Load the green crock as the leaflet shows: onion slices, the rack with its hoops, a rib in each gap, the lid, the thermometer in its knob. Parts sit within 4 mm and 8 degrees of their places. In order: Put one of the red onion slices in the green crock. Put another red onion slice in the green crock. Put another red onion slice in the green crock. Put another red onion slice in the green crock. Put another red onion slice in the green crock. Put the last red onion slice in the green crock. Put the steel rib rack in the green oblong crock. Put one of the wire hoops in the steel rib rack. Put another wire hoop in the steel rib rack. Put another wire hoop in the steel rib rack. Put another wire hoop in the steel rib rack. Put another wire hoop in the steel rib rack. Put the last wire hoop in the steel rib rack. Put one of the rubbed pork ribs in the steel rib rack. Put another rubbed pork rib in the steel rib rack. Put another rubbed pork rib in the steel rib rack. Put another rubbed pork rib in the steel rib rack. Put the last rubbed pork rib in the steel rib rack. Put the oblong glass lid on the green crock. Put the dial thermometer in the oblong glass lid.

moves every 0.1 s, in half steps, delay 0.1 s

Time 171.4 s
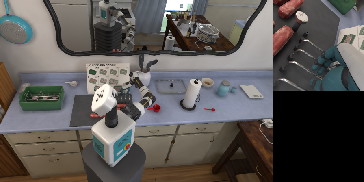C541 R497806587497600499401497488014t515532625i524562625m507562626r490541566l479539559e543753516

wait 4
R501498496
hold
hold
hold
Rt500507500i499495500m500494500
hold
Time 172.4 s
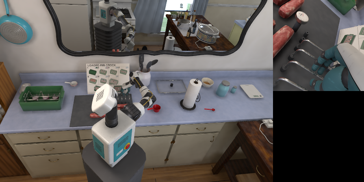C541 R497806587497600499401497488014t515532625i524562625m507562626r490541566l479539559e543753516

Rt500507500i500495500m500494500
Rt500506499i500495500m500494499
Rt500503499i500495500m500499499
Rt500504499i500498500m499498499
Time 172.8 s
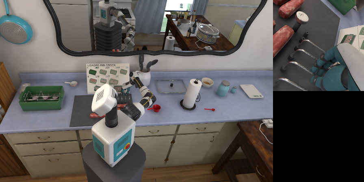C541 R497806587497600499401497488002t515538625i524556626m507555626r490541566l479539559e543753516

Rt501509497i499498498m499496498r500500499l500500499
Rr500500497l500500498
Rl500500497
Rt501505499m500497499l500500499
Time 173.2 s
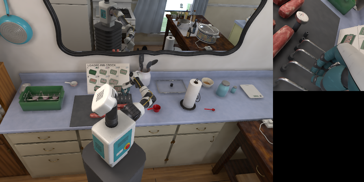C541 R497806587497600499401497488001t515540625i524555625m506555626r490541564l479539558e543753516

Rt500501500i500499500m500499500r500500501l500500501
Rt500499500i500501500m500501500r500500502
Rt500497500i500503501m500503500
Rt500495499i500505500m500505499
Rt500493499i500505500m500506499r500500501l500500501
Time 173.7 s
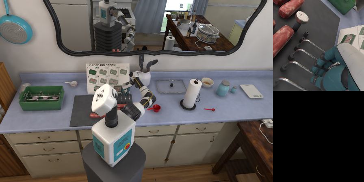C541 R497806587497600499401497488004t515538625i524557625m506557626r490540565l478539558e543753516

Rt500495500i500502500m500503500
Rt500498500
hold
hold
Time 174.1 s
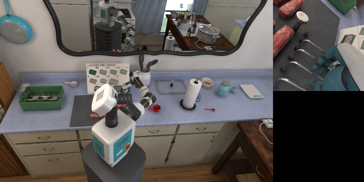C541 R497806587497600499401497488015t514532624i524561626m506562626r490540565l478539559e543753516

R498494496
Rl501500501
hold
R499496497
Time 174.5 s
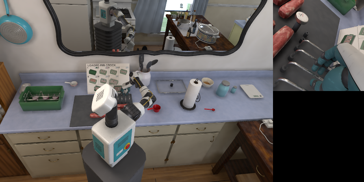C541 R497805587497600499401497488014t515532624i524561626m506561626r490540566l479539560e543753516

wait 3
Rt500505500i500494500m500494500
hold
Rt500505500i500493499m500494499
Rt500504500i500494499m500494499
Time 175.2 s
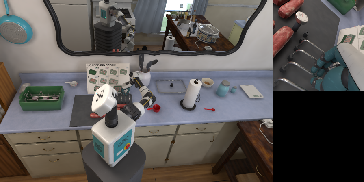C541 R497805587497600499401497488005t515536624i524556626m506556626r490540566l479539560e543753516

Rt500501500i500498500m500499500
Rt501505498i499498499m500499499r500500499l500500499
Rt501506498r500500497l500500497
Rt501507498i499496499m500496499
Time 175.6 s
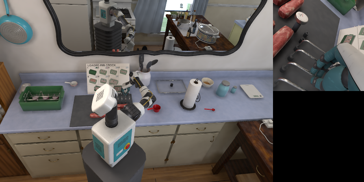C541 R497805587497600499401497488002t515537624i524554626m506555625r490540565l479539559e543753516

Rr500500497l500500497
Rr500500497
Rl500501498
R499494497
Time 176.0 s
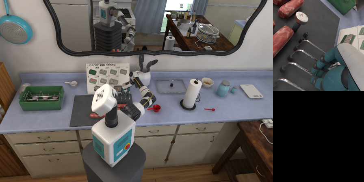C541 R497805587497600499401497488001t515537624i524553626m507554626r490540561l478539556e543753516

R499482497r500501499l500501499
R499468497
R501458496
R499454494
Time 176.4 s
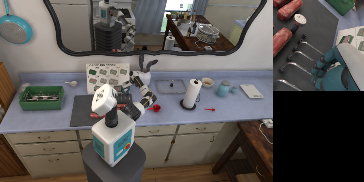C541 R497802587497600499401497488001t515537624i524553626m507554626r490541560l478541554e544752517

R499438494
R498422496
R491406499500504500500
R480404498500508500500
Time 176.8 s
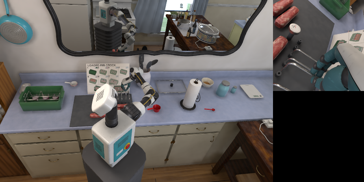C541 R497790587497600500401497488001t515537624i524553626m507554626r490541560l478541554e547746517

R454418500500514500500
R432440504500522500500
R429466504500522500500
R442482503502518501500
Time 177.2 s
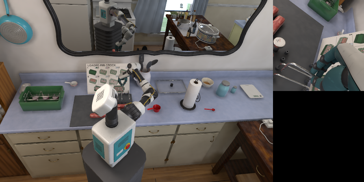C541 R487776588497600500400497499001t515537624i524553626m507554626r490541560l478541554e545744519

R467494502502510501500
R487496498
hold
hold
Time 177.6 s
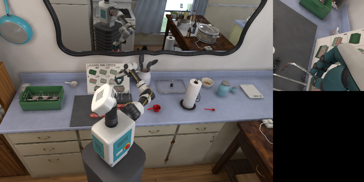C541 R481775589496600500400496505001t515537624i524553626m507554626r490541560l478541554e540747520

hold
hold
B504503504
B511510510
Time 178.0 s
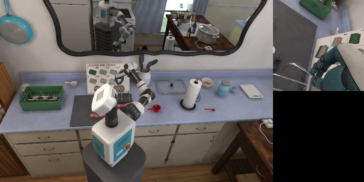C541 R481774588496600501400496505001t515537624i524553626m507554626r490541560l478541554e541747520

B520518518
B528524525
B535530532
B540535537
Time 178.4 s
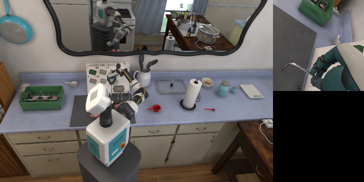C541 R454774588496600500400496498001t515537624i524553626m507554626r490541560l478541554e517748524

B543539540
B546542542
B546542543
B544540542
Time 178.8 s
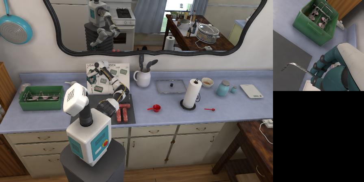C541 R414774584496600500401496488001t515537624i524553626m507554626r490541560l478541554e489747527

B542537539
B538534535
B532529530
B525522524
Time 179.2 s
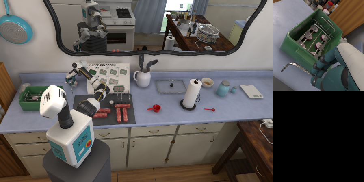C541 R372775576497600500403497477001t515537624i524553626m507554626r490541560l478541554e453747527

B518515517
B510508509
R506498499
hold
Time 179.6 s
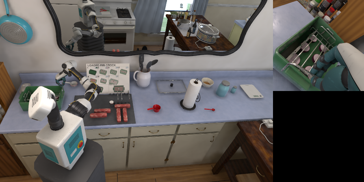C541 R356775571497600499404497473001t515537624i524553626m507554626r490541560l478541554e436747526

hold
hold
hold
hold
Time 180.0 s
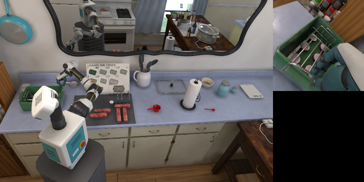C541 R358775571496600499404496473001t515537624i524553626m507554626r490541560l478541554e435747526

hold
hold
hold
Ri500498499m499496498
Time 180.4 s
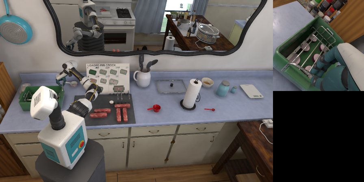C541 R357775571496600499404496473001t515537624i524553626m507554626r490541560l478541554e435747526

hold
R488496492500504500500
R469496488500510500500
R445502481500518500500
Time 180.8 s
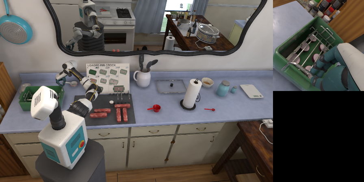C541 R356775571496600499403496474001t515537624i524554626m506553626r490541560l478541554e435748526

R428510477500526500500
R437532478500524500500
R461560485
R486572493501506498500
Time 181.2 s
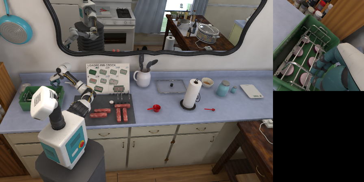C541 R343781567496600499401496489001t515537624i524554626m506553626r490541560l478541554e425758522

R499560497
R502534497
R502512497502500501500
hold
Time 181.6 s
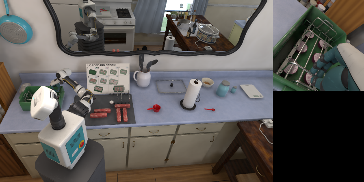C541 R343790568497600500400497491001t515537624i524554626m506553626r490541560l478541554e425761520

hold
hold
R501498498
R502506497500498500500
R501514496499494502500
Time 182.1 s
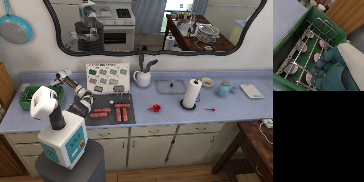C541 R343790567497600500401497490001t515537624i524554626m506553626r490541560l478541554e425762519

R499516494
R496514495500498500500
R495514494
R493512495
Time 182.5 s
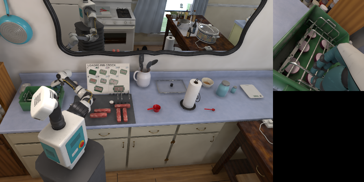C541 R343794567496600499401496488001t515537624i524554626m506553626r490541560l478541554e425763519

R497506498
hold
hold
Ri499496499
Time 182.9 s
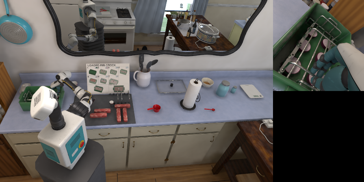C541 R342796567497600500401497488001t515537624i524554626m506553626r490541560l478541554e423764518

hold
R501498496
R496502495
R495504497
hold
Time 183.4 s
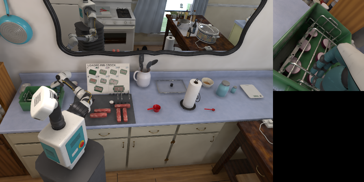C541 R342796567497600500401497488001t515537624i524553626m506553626r490541560l478541554e423764518

R499498497
hold
hold
Rt500503499i499498499m500498499
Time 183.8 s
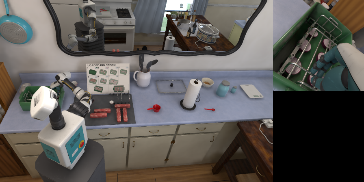C541 R341797567497600500401497488001t515537624i524553626m506553626r490541560l478541554e422765517

Rt500499500i500499500m500499500
Rt500498500i500502500m500502500
Rt500496500i500505500m500505500
hold
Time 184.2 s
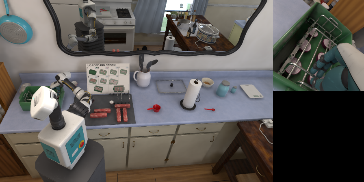C541 R341797567497600500401497488006t515534625i524555626m506555626r490541560l478541554e422765517

Rt500499500i500505500m500504500r500500502l500500502
Rt500501500r500499504
Rr500499505
R501488498t500501500r500499503l500500502
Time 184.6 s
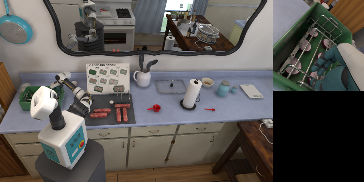C541 R341797567497600500401497488011t515533625i524560626m506559626r490540563l478541556e422765517

R501472498i500499500r500500502
R501454496
R501442496l501499502
R520444502499492502500
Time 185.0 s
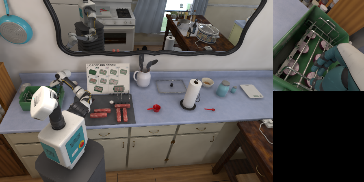C541 R341792567497600500401497488010t515534625i524559626m506559626r490540566l478540558e422763518

R554454513497480508500
R574472520498474511500
R572486518498476511500
R548494511498484506500
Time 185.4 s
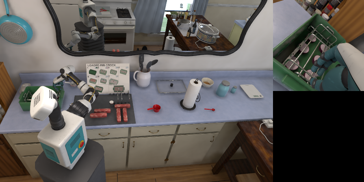C541 R351784570492600498403492476010t515534625i524559626m506559626r490540566l479540559e431755523

hold
hold
R499496494500500500500
hold
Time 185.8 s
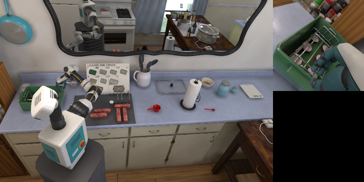C541 R355784571490599497405490471010t515534625i524559626m506559626r490540566l479540559e435751524

hold
hold
B498498497
B493494492
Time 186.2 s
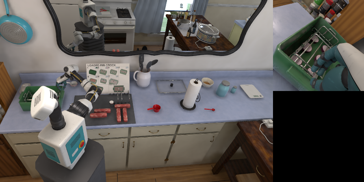C541 R355784571490599497405490471010t515534625i524559626m506559626r490540566l479540559e436751525

B487490487
B482486481
B478483476
B474480472
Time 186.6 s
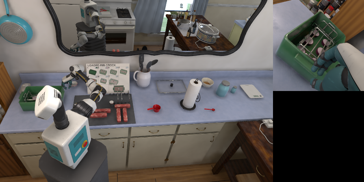C541 R370784575490599497404490475010t515534625i524559626m506559626r490540566l479540559e446751525

B471477468
B468475465
B466474463
R501496496 B465473463
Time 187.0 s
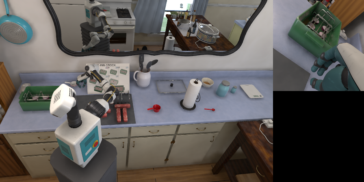C541 R401784582490599498402490484010t515534625i524559626m506559626r490540566l479540559e471751525

B465474463
B466475464
B468476465
B471477468
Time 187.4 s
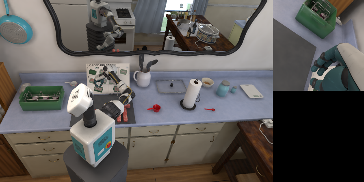C541 R439784586490599499401490495010t515534625i524559626m506559626r490540566l479540559e501751522

B474480472
B478483476
B482486480
B487489485
